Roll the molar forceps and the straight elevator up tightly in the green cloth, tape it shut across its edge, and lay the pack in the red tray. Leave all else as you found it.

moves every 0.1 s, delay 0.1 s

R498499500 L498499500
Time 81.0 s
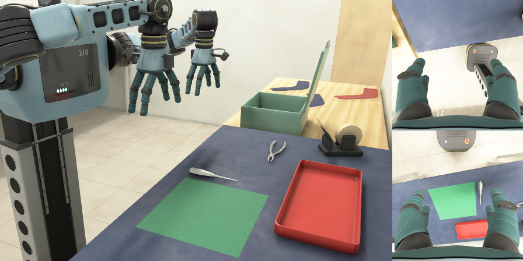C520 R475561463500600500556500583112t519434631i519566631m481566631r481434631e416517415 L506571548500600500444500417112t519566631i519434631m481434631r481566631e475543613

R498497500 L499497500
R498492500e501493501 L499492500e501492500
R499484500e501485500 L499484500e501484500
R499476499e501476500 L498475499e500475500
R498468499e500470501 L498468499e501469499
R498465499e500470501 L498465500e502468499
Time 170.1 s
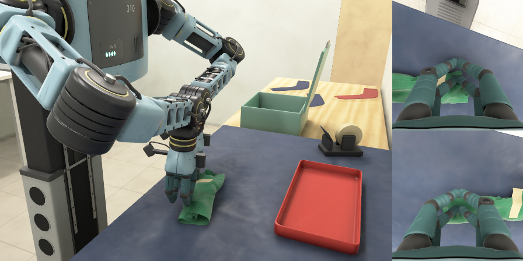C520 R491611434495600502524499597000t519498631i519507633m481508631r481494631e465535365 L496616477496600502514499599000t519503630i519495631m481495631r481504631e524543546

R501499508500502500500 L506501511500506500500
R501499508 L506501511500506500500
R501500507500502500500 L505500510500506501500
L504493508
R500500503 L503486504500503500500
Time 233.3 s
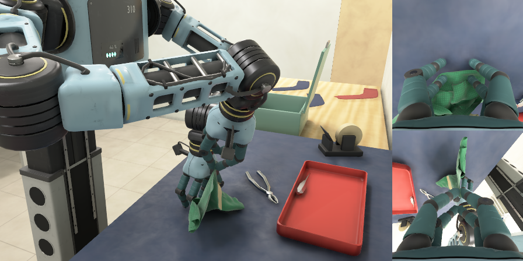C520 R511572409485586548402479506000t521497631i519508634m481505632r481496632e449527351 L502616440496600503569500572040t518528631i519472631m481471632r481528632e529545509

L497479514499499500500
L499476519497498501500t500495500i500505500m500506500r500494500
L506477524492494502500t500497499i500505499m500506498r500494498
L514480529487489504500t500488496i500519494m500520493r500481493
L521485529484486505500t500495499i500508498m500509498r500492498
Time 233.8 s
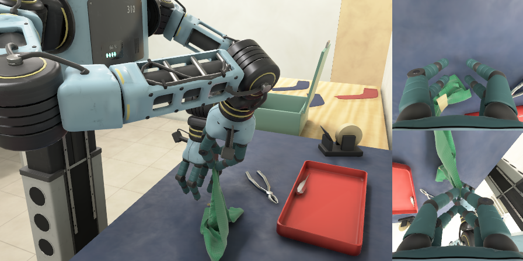C520 R511572409485586548402479506000t521497631i519508634m481505632r481496632e449527351 L502608446495600498566505575027t518521631i519478631m481478631r481520631e531541521

L523489526483484506500t500502501i500498501m500498501r500504501
L523493519483482509500r500510503
L521497512484479512500e488490551
L520501507484477515500
L520503503484475516500
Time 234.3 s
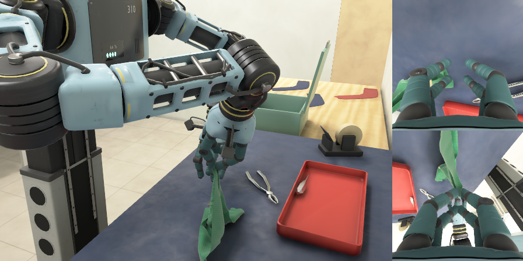C520 R511572409485586548402479506000t521497631i519508634m481505632r481496632e449527351 L511604453487595473544530584025t518521631i519480631m481480631r481520631e528537544

L521504501483475517500
L521505500483475517500
L522505500483475517500
L521506500483474517500
L521506500483474516500
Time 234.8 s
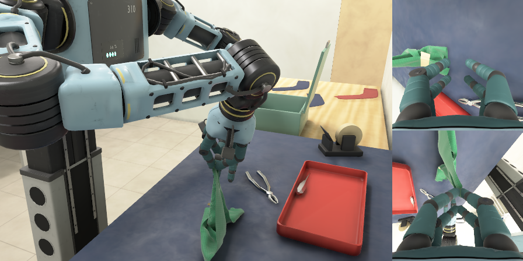C520 R511572409485586548402479506000t521497631i519508634m481505632r481496632e449527351 L520606453479582447504555583026t518521631i519479631m481479631r481521631e522537556

L521506500483474516500
L520506499483475516500
L519506500485476515500
L514504500489483511500
hold
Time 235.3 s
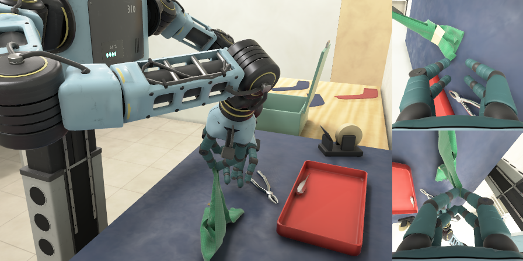C520 R511572409485586548402479506000t521497631i519508634m481505632r481496632e449527351 L528608452485563424464568564026t518521631i519479631m481479631r481521631e516540560

L502501500
hold
hold
hold
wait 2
L499499499
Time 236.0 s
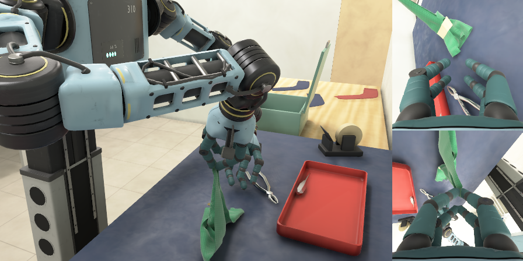C520 R511572409485586548402479506000t521497631i519508634m481505632r481496632e449527352 L529608452487560421458569559026t518521631i519479631m481479631r481521631e516540561

hold
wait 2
R498491501501502498500
R498482501502503496500
R498474502504505495500
R498471502504505494500e489490493
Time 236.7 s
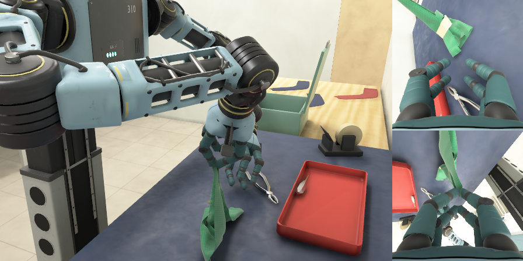C520 R511569409488586550402481508000t521497631i519508634m481505632r481496632e447526350 L530608452487560421459569559026t518521631i519479631m481479631r481521631e516540560

R498470502505506494500e489488493
R498470502505506494500e488489493
R498469502505506494500
R498470502505506494500
R498470503505506494500
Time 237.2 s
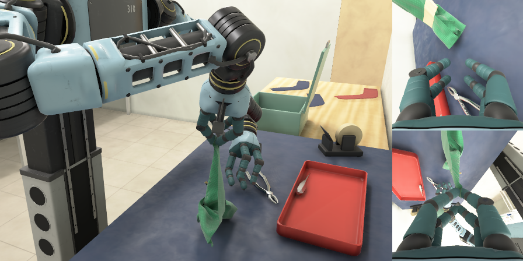C520 R511557410499583555402489515000t521497631i519508634m481505632r481496632e442522347 L529608452487560421459569559026t518521631i519479631m481479631r481521631e516540560

R498470502505506494500
R498470502504505494500
R498473502504505495500
R499481502
R499489501502502498500
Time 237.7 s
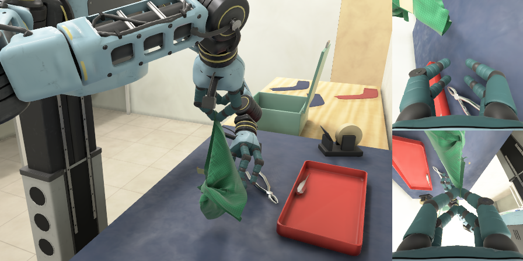C520 R511545411510580560403496523000t521497631i519508634m481505632r481496632e438520346 L529608452487560421459569559026t518521631i519479631m481479631r481521631e516540560

hold
hold
hold
hold
hold
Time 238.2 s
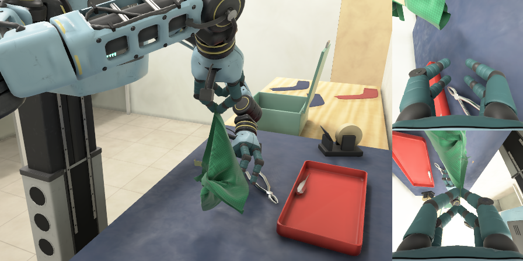C520 R511543411512579560403497524000t521497631i519508634m481505632r481496632e438520346 L529608452487560421459569559026t518521631i519479631m481479631r481521631e516540560

hold
R499500501
hold
hold
hold
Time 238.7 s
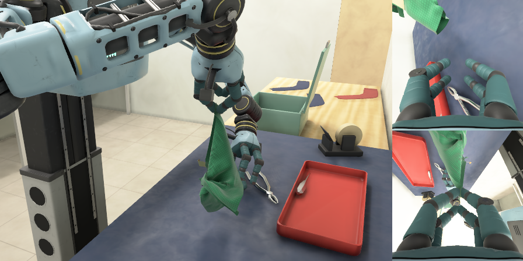C520 R511543411512579561403497524000t521497631i519508634m481505632r481496632e438520346 L529608452487560421459569559026t518521631i519479631m481479631r481521631e516540560

hold
hold
R498500500500504500500 L496498500498494505500t500498500i500501500m500502500r500498500
R498500500500508500500 L493497499497488511500t500497499i500505499m500505499r500495499
R498499500500512500500i500449452 L490496499496483516500t500489496i500517494m500516494r500484494
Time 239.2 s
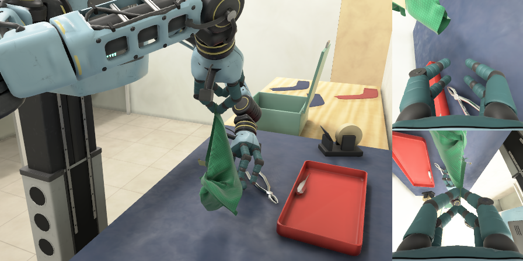C520 R511544411514579560404496527000t521497631i519509634m481505632r481496632e437520346 L529608451488558420453568556023t518520631i519481631m481481631r481519631e515540561

R497499500500513500500 L488495499495482517500t500496499i500507498m500506498r500494498
R497499500500513500500 L489495499495481518500t500502502i500496502m500496502r500504502
R498500500500513500500 L489495499495481518500i500491503
R498500500500513500500 L489496499495481518500
R498500500500513500500 L489495498495481518500m500497501r500503501e504492501
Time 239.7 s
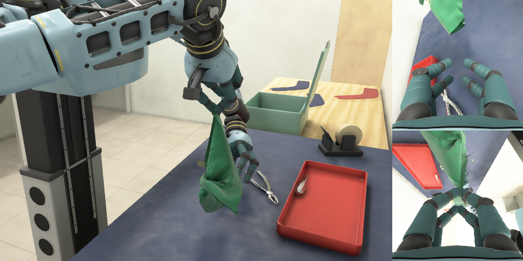C520 R511543411524579556410496544000t521497631i519508634m481505632r481496632e432519344 L525606451497551414425555536020t518518631i519482631m481482631r481518631e513540563

R498499500500513500500 L489495498495481518500e512487496
R498499500500513500500 L489494498494481517500e514486494
R498499500500513500500 L489496499495481517500e510491495
R498499500500513500500 L489496499495481517500
R498499501500513499500 L489496499495481518500
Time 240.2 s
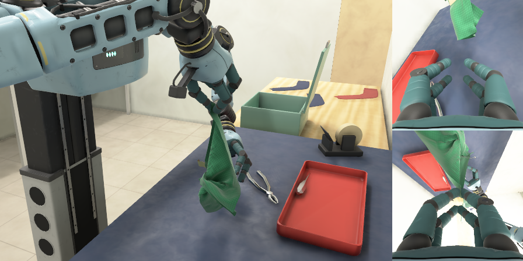C520 R511543411534579551419496559000t521497631i519509634m481505632r481496632e428518344 L521604450508545411407536510022t518519632i519481631m481481631r481519631e517536562

R498500500500514500500 L489495499495482518500
R498500501500513500500 L489495498495482518500
R498500500500513500500 L489495498495482518500
R498499500500513500500 L489495498495481518500
R498499500500513500500 L489495499496482517500
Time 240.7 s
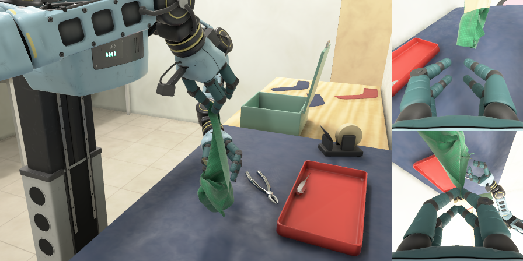C520 R511543410543579544432496573000t521497631i519509634m481505632r481496632e426517343 L517602449520543412402511484022t518519632i519481631m481481631r481519631e515538562

L492496499497487512500
R498500501500505500500 L495498500
hold
hold
hold
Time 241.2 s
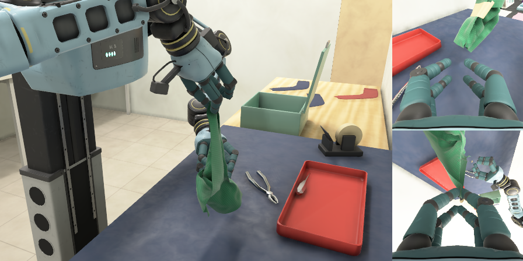C520 R510543410546579540438496578000t521497631i519509634m481505632r481496632e425516343 L516601449525543413404500472022t518519632i519481631m481481631r481519631e515540562

R499499501
hold
hold
hold
hold
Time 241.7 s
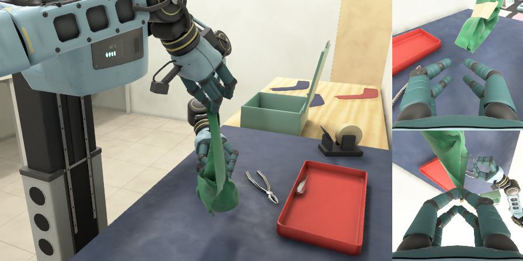C520 R510543410546579540438496578000t521497631i519509634m481505632r481496632e425516343 L516601449525543413404500472022t518519632i519481631m481481631r481519631e515540562

hold
hold
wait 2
L490497492499496497500t500498500i500502501m500502500r500498500
L481494485499492494500t500495498i500505498m500506498r500494498
L472492479499489492500t500499500i500502500m500502500r500498500
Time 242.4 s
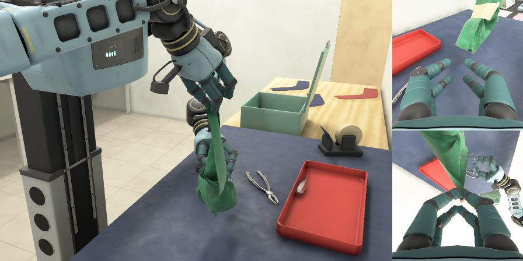C520 R510543411546579540438496578000t521497631i519509634m481505632r481496632e425516343 L514601447529541414405503469018t518517631i519483631m481483631r481517631e515542560

L470492477500488491500
L476494477500490493500e498532467
L485496479500493495500
L495499481500496497500
L501501483
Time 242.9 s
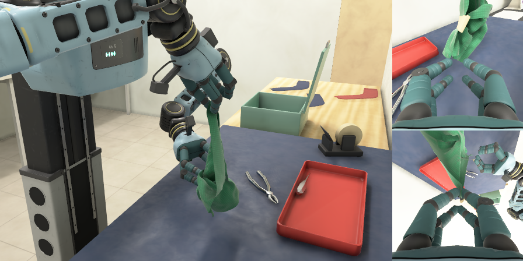C520 R510543410546579540438496578000t521497631i519509634m481505632r481496632e425516343 L506598438543538418410511458018t518517632i519483631m481483631r481517631e514554548

L505503484
L506503485
L504502489
hold
hold
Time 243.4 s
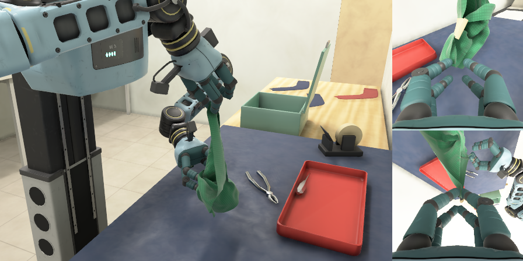C520 R510543410546579540438496578000t521497631i519509634m481505632r481496632e425516343 L508600432544538418410511457018t518517632i519483631m481483631r481517631e515556543

hold
hold
hold
hold
L500500502
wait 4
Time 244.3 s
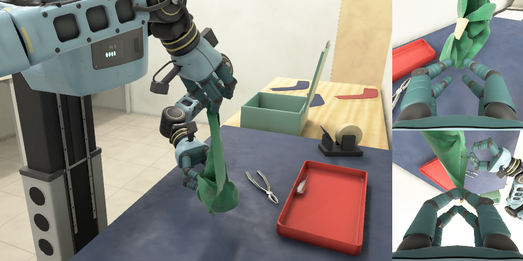C520 R510543410546579541438496578000t521497631i519509634m481505632r481496632e425516343 L508600433544538418410511457018t518517632i519483631m481483631r481517631e515556544

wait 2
Lt500495500i500503500m500504500r500496500
Lt500494500i500505500m500505500r500495500
Lt500494500m500505500r500495500
Lt500494500i500505500m500505500r500495500
Lt500494500i500505500m500505500r500495500
Lt500494500i500505500m500505500r500495500
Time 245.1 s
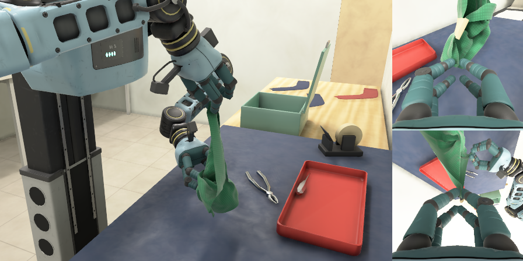C520 R510543410546579541438496578000t521497631i519509634m481505632r481496632e425516343 L508600433544538418410511457003t518508632i519489631m481490631r481510631e515556544

Lt500494499i500505500m500505500r500495500
Lt500494499i500505500m500505500r500495500
Li500506500m500506500r500494500
Li500507499m500506499r500494499
Li500508499m500507499r500493499
Lt500492497i500510496m500510496r500490496
Lt500479488i500529482m500528482r500472482
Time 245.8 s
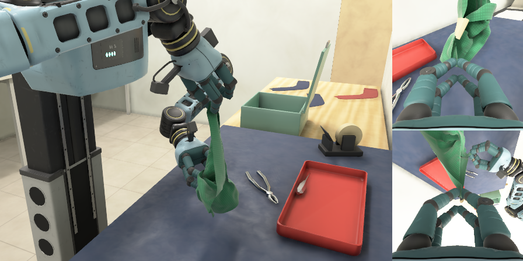C520 R510543410546579541438496578000t521497631i519509634m481505632r481496632e425516343 L508600433544538418410511457000t518506633i519492633m481494633r481506633e515556544

Lt500469478i500543464m500542464r500458464
Lt500465473i500547455m500546456r500454456
Lt500466474i500547456
hold
R499504498502501501500 L500498504502504496500
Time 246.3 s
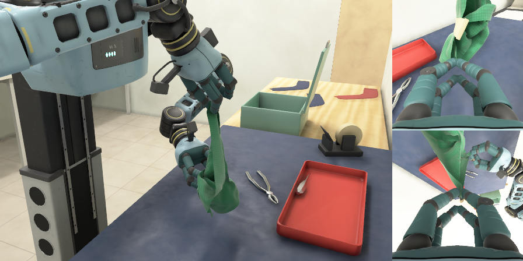C520 R510543410546579540438496578000t521497631i519509634m481505632r481496632e425516343 L508600433544538418410511457000t518503631i519492633m481496632r481504632e515556544

R499510496504503504500 L501496509505509492500
R499515493506504506500 L502495513507514488500
R500517492507504508500 L502494515508517486500
R500518492508504508500 L502494516509518485500
R500518492508504508500 L502493516509518485500
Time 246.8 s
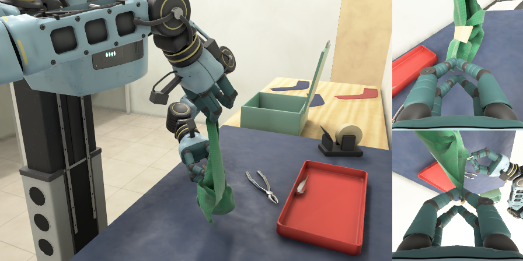C520 R510549408542579545442485580000t521497631i519509634m481505632r481496632e423518343 L509598437535539415407528475000t518503631i519492633m481496632r481504632e518549549

R499518491507504508500e496502500 L502493516509517485500
R499518491507504508500e497502500 L502493516509517486500
R499518491507504508500e497503500 L502493516510517486500
R499518491508504509500e498503500 L503493515510518486500
R499518491508504509500e501504501 L504492516509518485500
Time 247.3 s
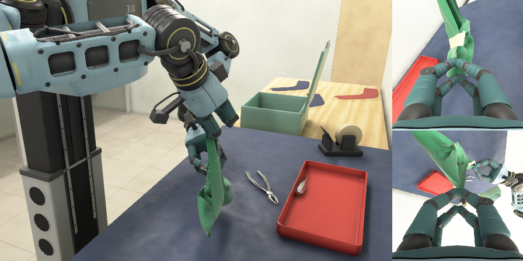C520 R510556404536578551449470581000t521497631i519509634m481505632r481496632e422519344 L510595443523545414412548502000t518503631i519491633m481496632r481504632e521538556

R499518491508503510500 L504491517507518485500
R499518490508503510500 L505490519505518485500
R499518490508503510500 L506489520504518485500
R499518490508503510500 L507489521503518484500
R499517491508502510500 L508488521503519484500
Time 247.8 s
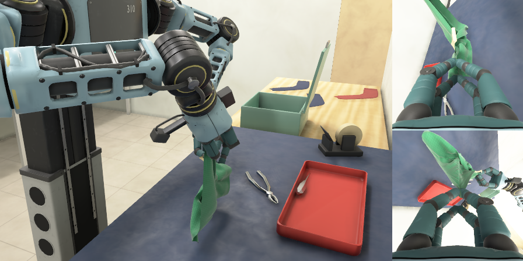C520 R510564400527576559457455578000t521497631i519509634m481505632r481496632e422521344 L512592451511548413428564527000t518503631i519491633m481496632r481504632e520527563

R499517491507502510500 L508488521503519484500
R498518490507502510500 L509488522503519484500
R499518490507503510500 L509487521502519484500
R498518490508503510500 L509487521502519484500
R499518490508503510500 L509487521502518485500
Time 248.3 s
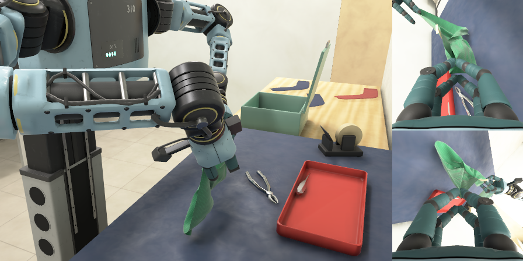C520 R510571396518573566467441574000t521497631i519509634m481505632r481496632e425525345 L515587459499550414454577545000t518503631i519491633m481496632r481504632e514517571

R499518490508503510500 L509487521502518484500
R499517490508502510500 L508488521503518485500
R498516491507502509500 L508489520503518485500
R498512494505502507500 L506492516503514489500
R498507497503501504500 L504496510502508493500
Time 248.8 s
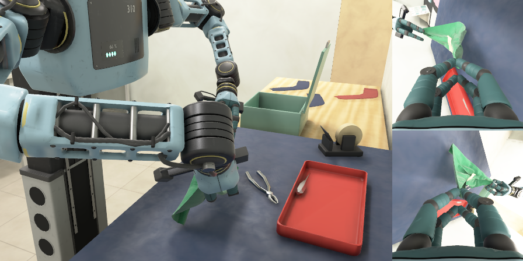C520 R509578393511567573478430568000t521497631i519509634m481505632r481496632e428528346 L519582467489554417483582555000t518503631i519492633m481496632r481504632e507514577

L501498505
Lt500468475
hold
hold
hold
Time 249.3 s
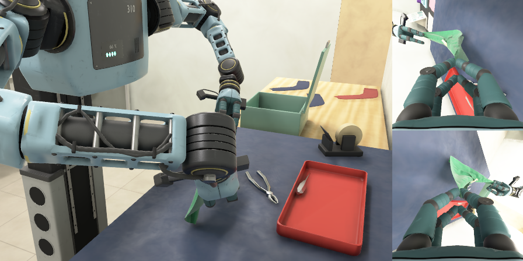C520 R509578392511566574479429567000t521497631i519509634m481505632r481496632e428529346 L519582468488555417487582556000t518502631i519491633m481496632r481504632e506514577

hold
hold
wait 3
R499498497 L498498502
R500497495 L498496503
R500496493 L497494504
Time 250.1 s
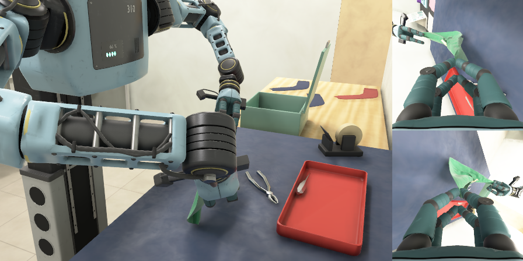C520 R509578392511566574479429567000t521497631i519509634m481505632r481496632e428529346 L519582469488555417487582556000t518502631i519491633m481496632r481504632e505514578

R500496493 L497494505
R500496493 L497494506
R500495493 L498494505
R500496495 L498496504
hold
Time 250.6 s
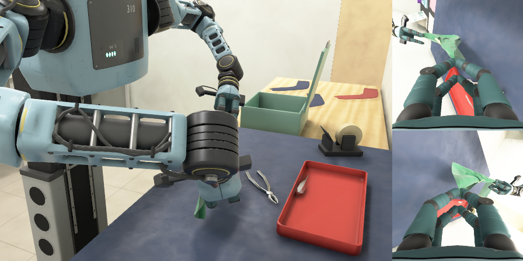C520 R510577389511566574479429567000t521497631i519509634m481505632r481496632e428528346 L519580470488555417487582556000t518502631i519491633m481496632r481504632e500516580

hold
hold
hold
hold
hold
